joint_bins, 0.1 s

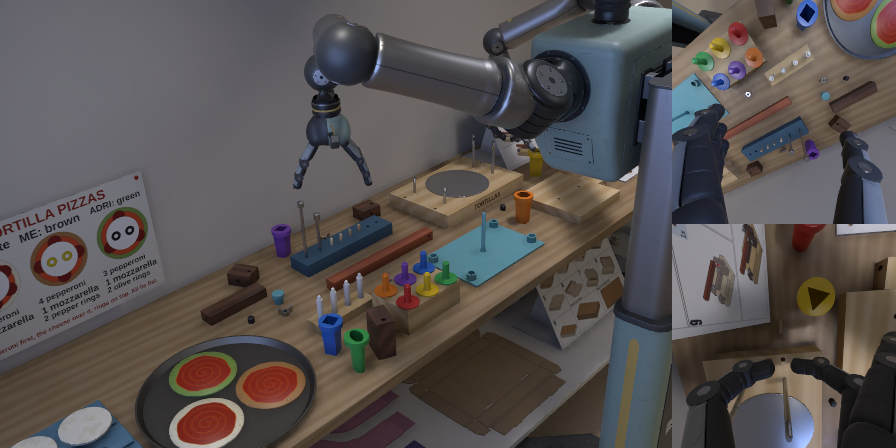R joints 103 48 -131 86 -68 5 -51, 531 -433 123, -6 -16 -98, -100 5 6, 16, tips 0 -19 129, 23 103 129, 0 14 130, -23 100 132. L joints 133 57 -129 113 -80 19 10, 474 349 312, 1 -1 -100, 64 77 0, 126, tips 0 76 145, 23 -74 147, 0 -74 147, -23 -74 147. Torso joints 870. Base. Camera -553 1312 949, 64 -60 -47, -71 -70 -8

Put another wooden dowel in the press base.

113 127 133 118 135 123 123 32 128 128 128 128 128 128 128 128 128 128 128 128 127 129 127 129 129 126 129 255 128 128 128 128 128 128 128 128 128 128 128 128 131 128 128 128
